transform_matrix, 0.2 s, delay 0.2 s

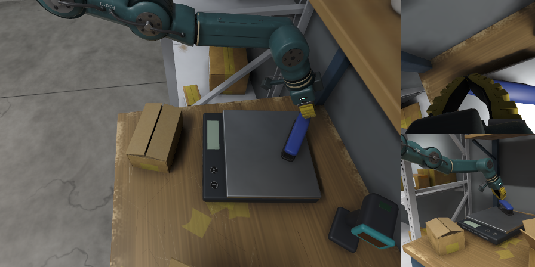R 554 -139 971, 49 -13 -86, -25 -97 1, 0. Base. Camera 193 -518 1519, 8 54 -84, 99 -14 1
matrix: 0.836 -0.248 0.489 0.554 -0.209 -0.969 -0.134 -0.139 0.507 0.010 -0.862 0.971; gripper: 0.000
base: 0.000 0.000 0.000

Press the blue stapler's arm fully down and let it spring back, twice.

matrix: 0.840 -0.248 0.483 0.538 -0.218 -0.969 -0.120 -0.136 0.497 -0.005 -0.868 1.015; gripper: 0.041
